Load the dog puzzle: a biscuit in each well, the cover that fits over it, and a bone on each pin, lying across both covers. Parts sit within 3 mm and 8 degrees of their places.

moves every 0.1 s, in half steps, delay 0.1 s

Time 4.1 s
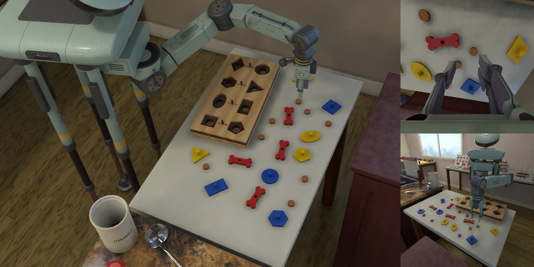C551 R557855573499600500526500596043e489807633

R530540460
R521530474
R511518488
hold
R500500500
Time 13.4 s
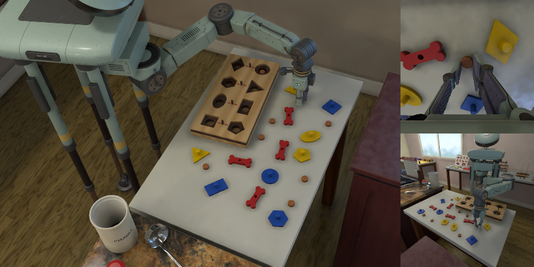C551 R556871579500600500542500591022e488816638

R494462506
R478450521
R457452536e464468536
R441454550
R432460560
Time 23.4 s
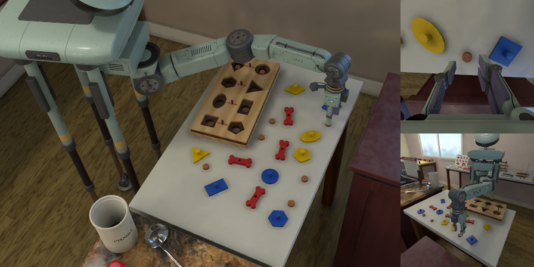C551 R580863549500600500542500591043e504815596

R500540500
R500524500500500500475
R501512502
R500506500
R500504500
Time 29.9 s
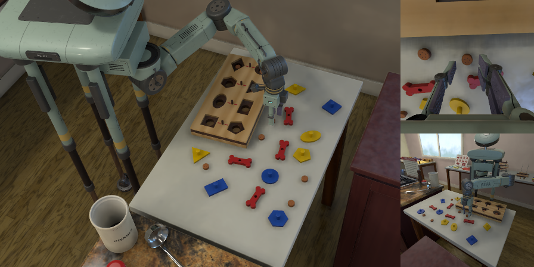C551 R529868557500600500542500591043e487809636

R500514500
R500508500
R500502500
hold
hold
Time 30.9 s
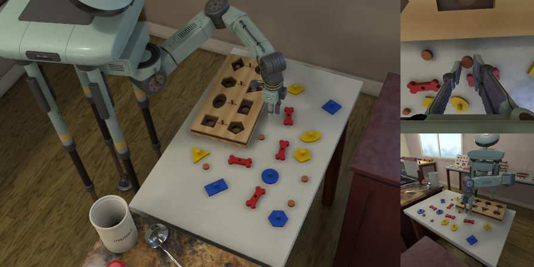C551 R528862559500600500544500590022e486808638

R445448561500520500500e444482558
R436462573501524502500e436494565
R434472578501526502500
R434482578501526502500
R430490579501528502500
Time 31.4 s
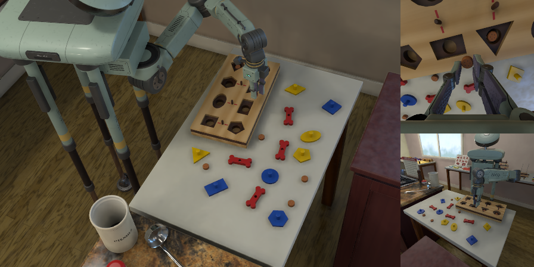C551 R513851576501600500561500580022e471804652

R430498579501528502500e415522561
R432502579501526502500e400502554
R438506570501524502500e403502544
R447512561501520502500e412500533
R463518545501516502500e429494521
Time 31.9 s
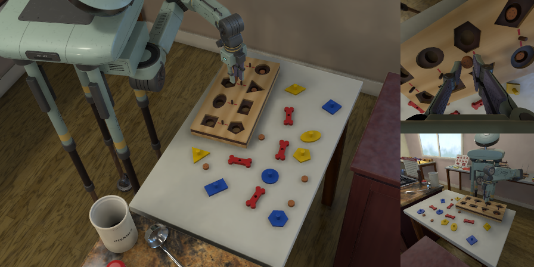C551 R495850596501600499577500563022e447808668

R473518533501510502500e448498514
R486512515501506502500e477502506
Re492502503
hold
R500500500
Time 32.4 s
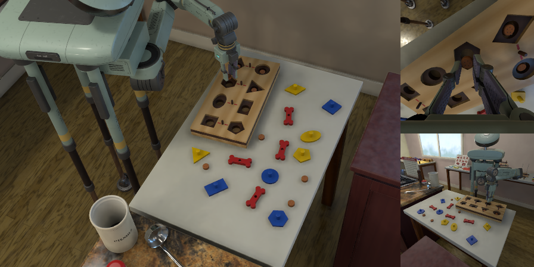C551 R491854602500600500582500558022e436808671

R500502500
R500518500
R500532500
R500534500
R500524500
R498514501
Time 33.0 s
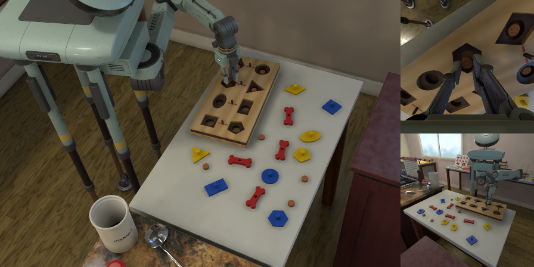C551 R491859602500600500582500558022e436811672

R500506500500500500513
hold
hold
hold
hold
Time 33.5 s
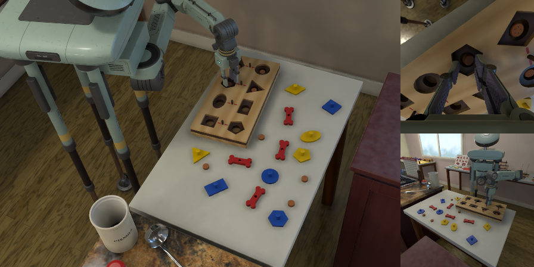C551 R491861602500600500582500558034e436812672

hold
hold
hold
R503494501514502493500
R506490504527502486500
R507488502533504484500e523438475
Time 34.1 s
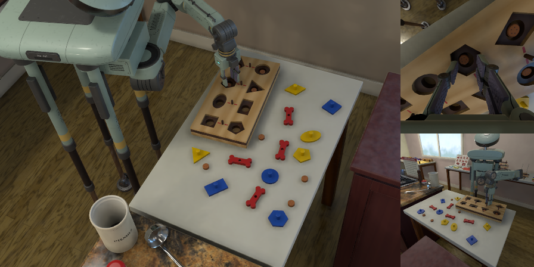C551 R491860602503600506582494557035e437810672

R507492502531504485500e524440472
R507496502531504485500e530448470
R507500502531504485500e541468471
R507504502533504484500e553484471
R507508502531504487500
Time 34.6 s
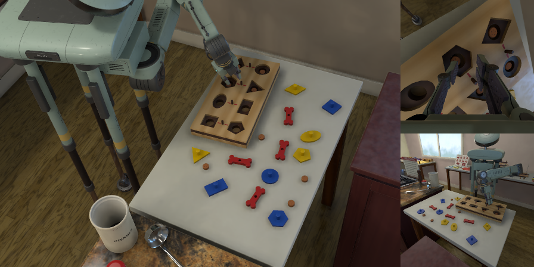C551 R493859602517592534581467548035e445797665

R503514501518502492500
R500514500
R500510500500500500500
hold
R503502503
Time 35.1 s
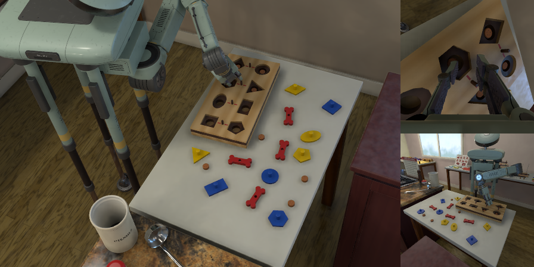C551 R494861602522587544580458543035e452795660

R506502506500500500500
hold
R503498503
R501480502e499512504
R500462500e498508505
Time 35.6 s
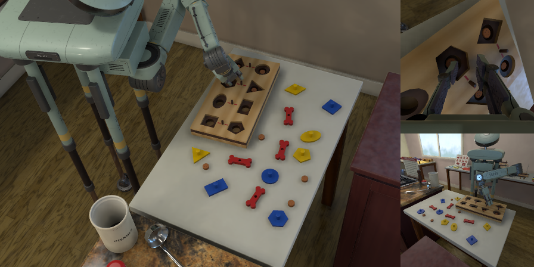C551 R495861603522587544580458543035e452795661

R509456497
R520462495
R518478496
hold
R500498500
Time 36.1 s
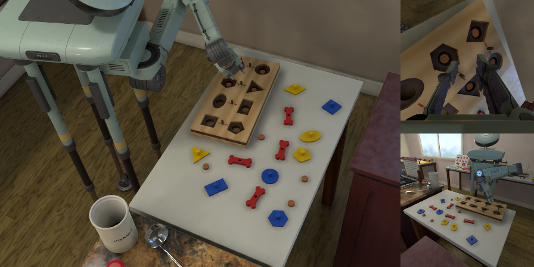C551 R497852603522587544580458543035e452795660

hold
R500498500
R502484495494500502500
R505468483487498506500
R515470457484498508500
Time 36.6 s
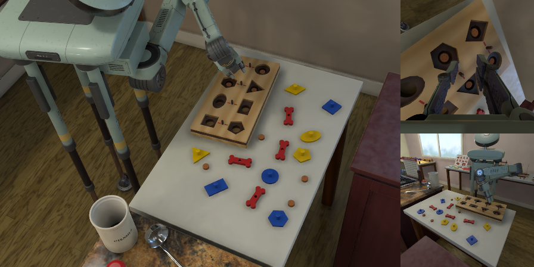C551 R498850602521588542580460544035e452795660

R524482428484498508508
R529494407484498508500e570484446
R531502396484498508500e576486438
R533508393485498505500e577494435
R534512391483498506500e576504433
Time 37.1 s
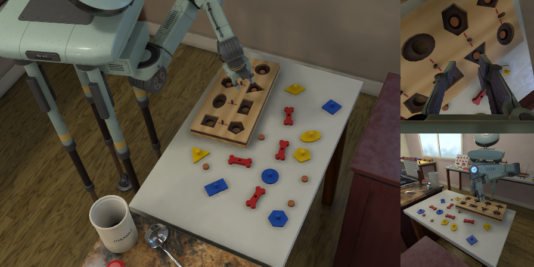C551 R504847580513595529582473551043e466792650

R535518393483498506500e570510433
R535524393483498506500e566518435
R533530395483498506500e562524434
R533534395481498507500e558530435
R528540412481498507500e546534450
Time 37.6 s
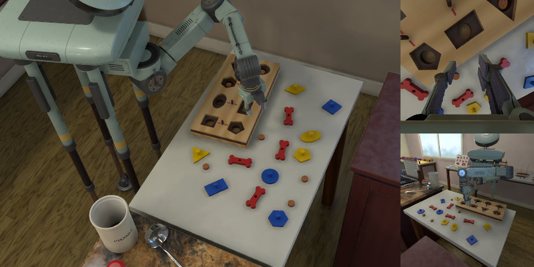C551 R513852552507599515582486556043e484795632

R524544428481498507500
R515544452483498506500
R508540474485500505500
R502524489489500504500
R501508497
